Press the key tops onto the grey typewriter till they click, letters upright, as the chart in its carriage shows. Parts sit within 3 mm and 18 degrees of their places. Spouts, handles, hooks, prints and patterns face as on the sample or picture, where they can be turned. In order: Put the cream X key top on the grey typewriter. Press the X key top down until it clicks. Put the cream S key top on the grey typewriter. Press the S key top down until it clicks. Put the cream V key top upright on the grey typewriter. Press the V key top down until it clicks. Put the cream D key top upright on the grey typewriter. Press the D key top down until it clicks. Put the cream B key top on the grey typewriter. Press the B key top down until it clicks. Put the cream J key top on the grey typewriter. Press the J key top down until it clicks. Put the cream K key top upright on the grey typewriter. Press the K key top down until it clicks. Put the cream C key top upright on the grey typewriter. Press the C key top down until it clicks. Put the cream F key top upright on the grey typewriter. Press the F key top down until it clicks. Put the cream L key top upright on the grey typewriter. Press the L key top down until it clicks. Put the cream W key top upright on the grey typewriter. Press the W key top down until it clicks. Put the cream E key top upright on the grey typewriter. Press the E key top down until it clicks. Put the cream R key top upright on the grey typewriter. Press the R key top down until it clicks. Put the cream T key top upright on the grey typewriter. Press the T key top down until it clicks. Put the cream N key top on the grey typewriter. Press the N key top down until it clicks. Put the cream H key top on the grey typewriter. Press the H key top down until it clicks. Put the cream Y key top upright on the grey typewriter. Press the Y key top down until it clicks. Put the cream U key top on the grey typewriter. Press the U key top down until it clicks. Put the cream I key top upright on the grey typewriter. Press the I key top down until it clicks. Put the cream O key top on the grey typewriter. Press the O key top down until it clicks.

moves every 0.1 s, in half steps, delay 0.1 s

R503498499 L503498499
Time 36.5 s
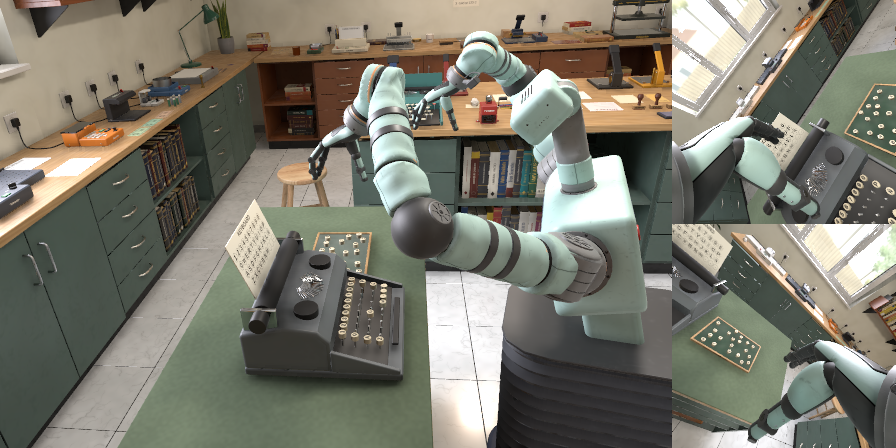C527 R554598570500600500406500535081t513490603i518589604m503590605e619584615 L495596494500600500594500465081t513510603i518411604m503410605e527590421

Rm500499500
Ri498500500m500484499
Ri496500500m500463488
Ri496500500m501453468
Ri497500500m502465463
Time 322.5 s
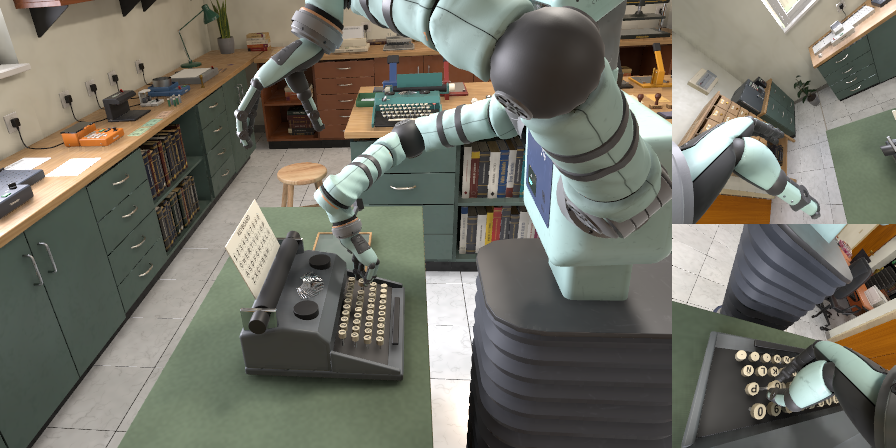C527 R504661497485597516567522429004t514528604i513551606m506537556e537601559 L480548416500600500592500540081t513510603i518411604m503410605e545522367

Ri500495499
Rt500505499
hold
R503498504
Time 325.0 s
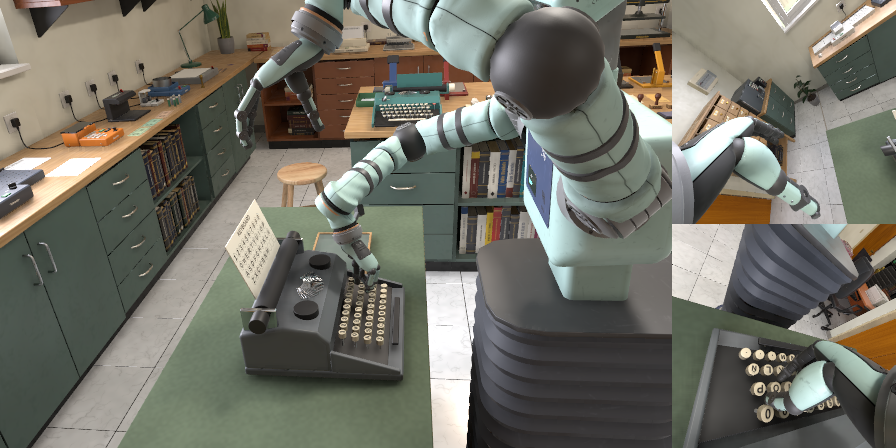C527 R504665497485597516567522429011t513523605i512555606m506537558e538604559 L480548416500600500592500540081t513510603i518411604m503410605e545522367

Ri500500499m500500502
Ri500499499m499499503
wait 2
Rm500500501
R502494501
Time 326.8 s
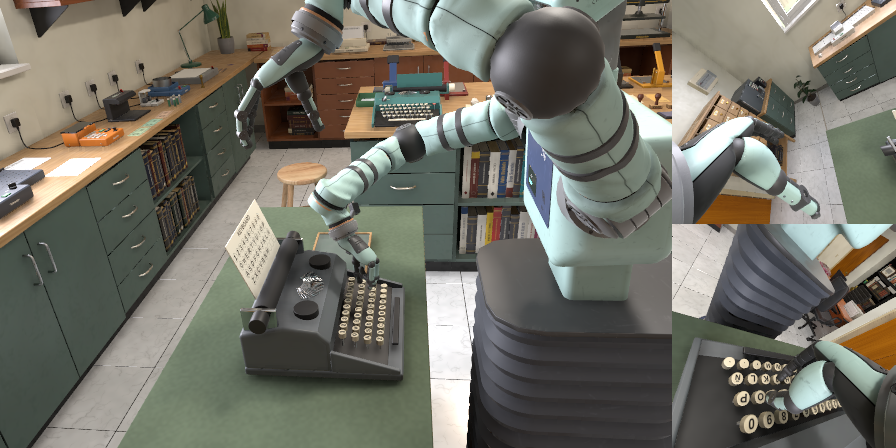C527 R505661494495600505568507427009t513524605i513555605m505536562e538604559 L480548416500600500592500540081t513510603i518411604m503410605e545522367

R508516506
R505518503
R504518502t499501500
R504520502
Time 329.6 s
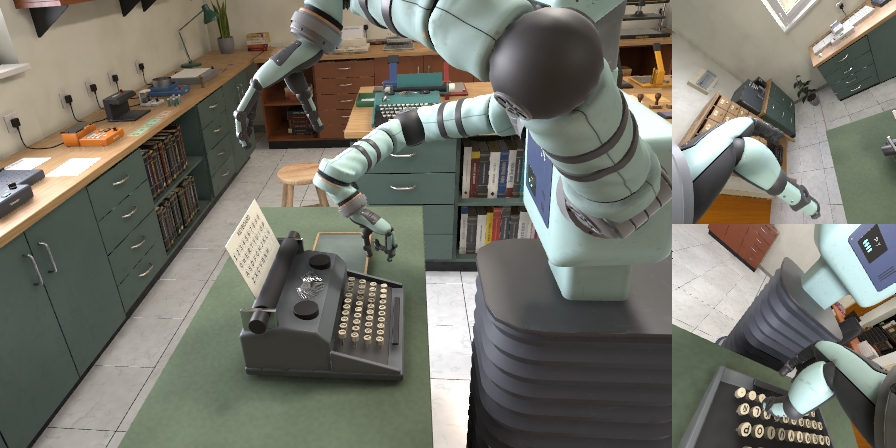C527 R513646503500600500583501444030t513511605i513569605m505536562e540594567 L480548416500600500592500540081t513510603i518411604m503410605e545522367

R500468522498558499500t500481499i500517499
R497472523498560499500t500484498i500514498
R497474523500560500500
R497474523500562500500
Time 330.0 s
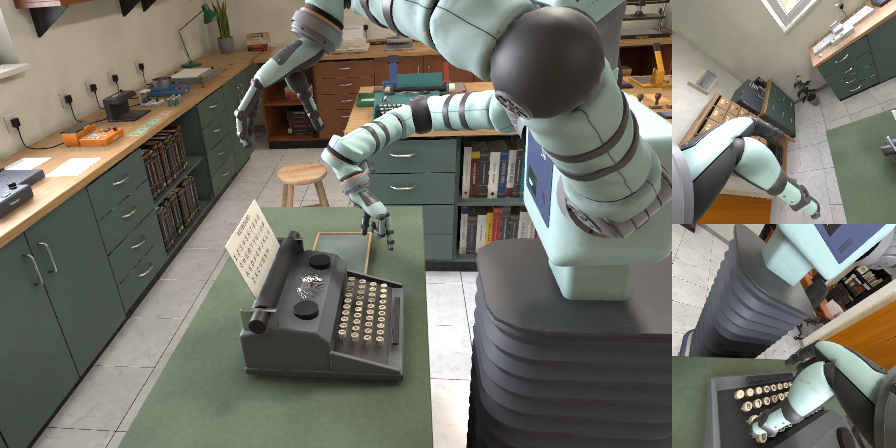C527 R513639508500600500550500413059t513491603i513588604m505536562e549591578 L480548416500600500592500540081t513510603i518411604m503410605e545522367

R498474521500562500500e544474541
R498472521500560500500e542472536
R498472521498560499500e542472531
R498474521498558499500
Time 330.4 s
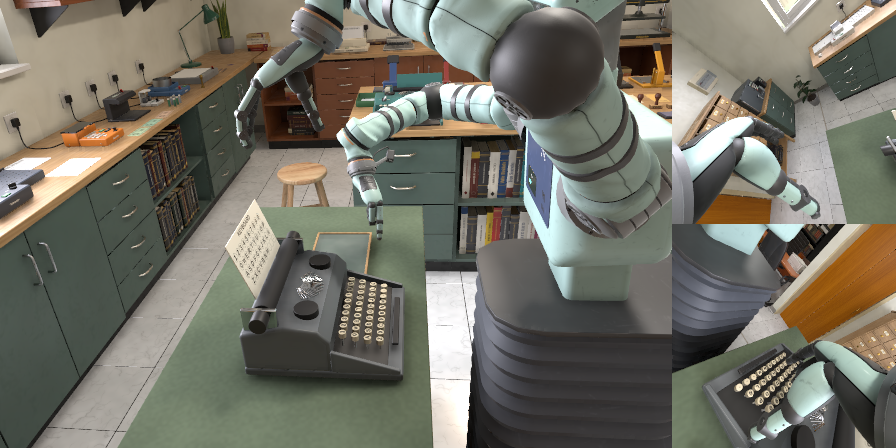C527 R512634513500600500505500400061t513489603i513589604m505536562e559584587 L480548416500600500592500540081t513510603i518411604m503410605e545522367

R498476517499552502500
R499480515499542502500
R499484511500534500500
R501488507500524500500
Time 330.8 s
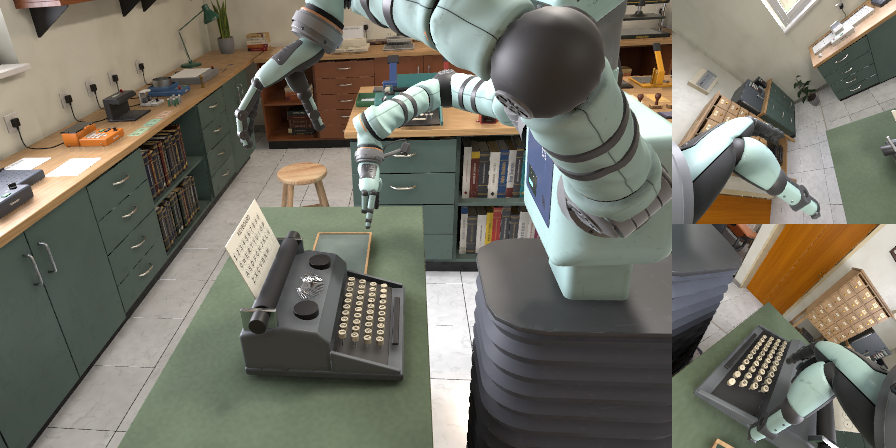C527 R511630516500600500471500404061t513489603i513589604m505536562e566579591 L480548416500600500592500540081t513510603i518411604m503410605e545522367

R500490504500516500500
R501494503500508500500
hold
hold
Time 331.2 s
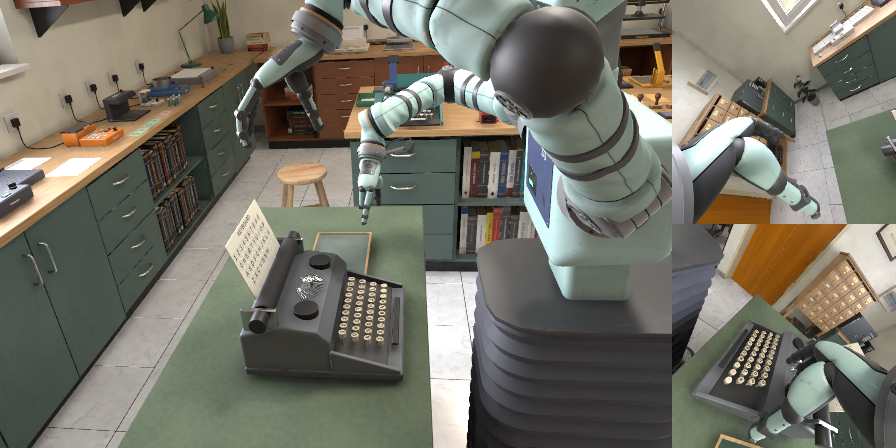C527 R511629517500600500464500407061t513489603i513589604m505536562e568578592 L480548416500600500592500540081t513510603i518411604m503410605e545522367

hold
hold
hold
R502498496
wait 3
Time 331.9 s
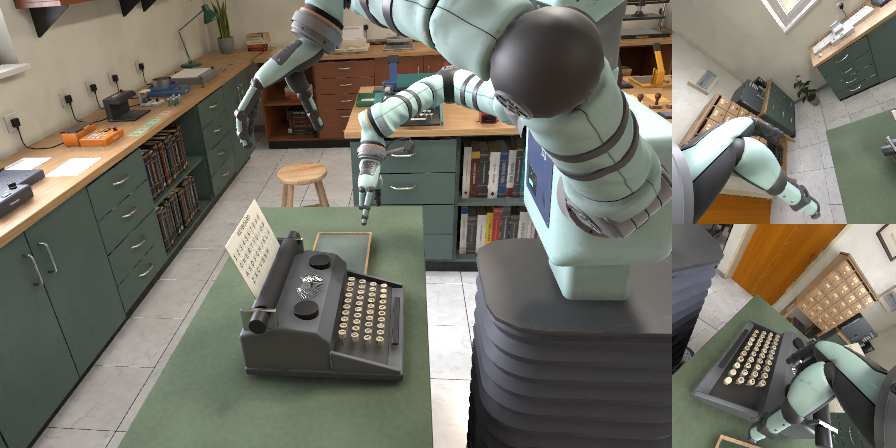C527 R511629517500600500464500407061t513489603i513589604m505536562e568578591 L480548416500600500592500540081t513510603i518411604m503410605e545522367

hold
hold
hold
hold
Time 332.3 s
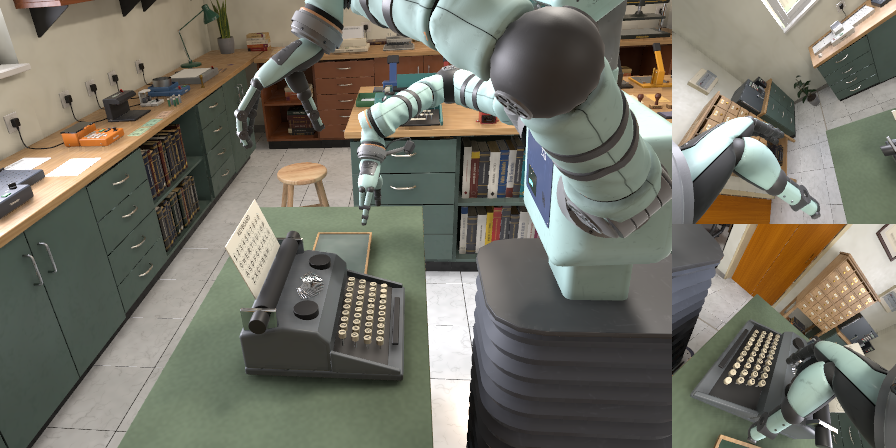C527 R511629517500600500464500407061t513489603i513589604m505536562e568578591 L480548416500600500592500540081t513510603i518411604m503410605e545522367

hold
hold
hold
hold
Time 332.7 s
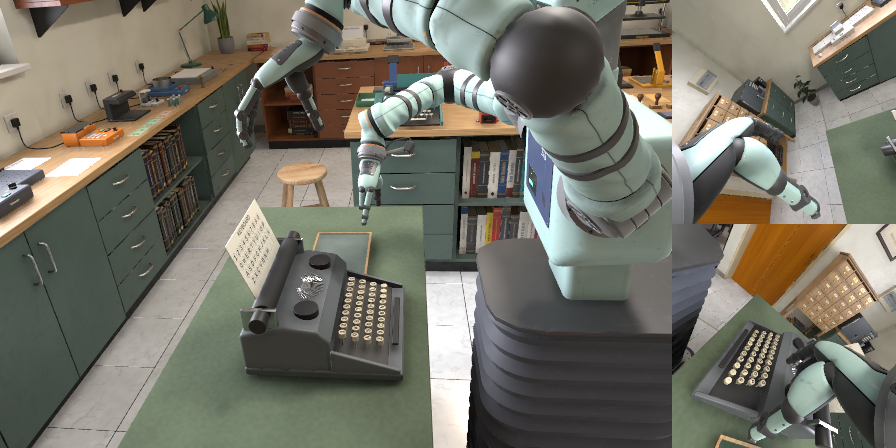C527 R511629517500600500464500407061t513489603i513589604m505536562e568578591 L480548416500600500592500540081t513510603i518411604m503410605e545522367

done
